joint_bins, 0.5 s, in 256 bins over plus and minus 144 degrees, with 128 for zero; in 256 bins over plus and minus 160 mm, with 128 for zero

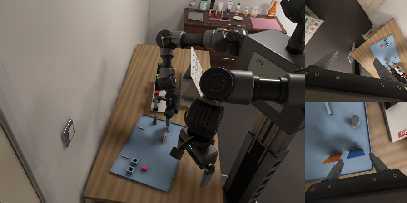R joints 65 59 -122 113 -42 -30 0, 300 -395 875, -1 0 -100, -73 -68 1, 78. L joints 126 9 -127 72 -74 43 147, 609 177 1338, 0 0 -100, 0 -100 0, 110. Torso joints 936. Base. Camera 929 482 1952, -37 -65 -66, -89 46 5

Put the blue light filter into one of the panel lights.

125 127 128 125 131 128 126 181 128 128 128 128 128 128 128 255 128 128 128 128
